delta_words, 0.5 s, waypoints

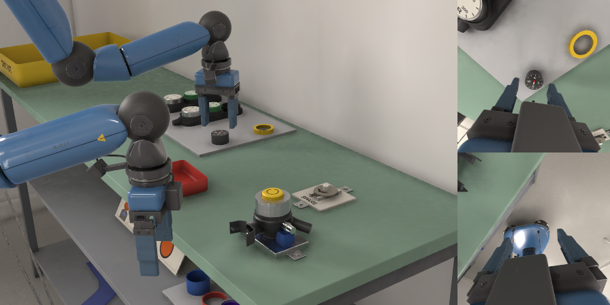R -135 519 875, 0 100 0, -11 0 -99, 94. L -44 503 1432, 0 100 1, 95 1 -33, 60. Base. Camera 564, -2 38 93, 100 4 0

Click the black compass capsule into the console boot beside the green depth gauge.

R right 0 L right 1 down 25 tipaway 0 B500500500
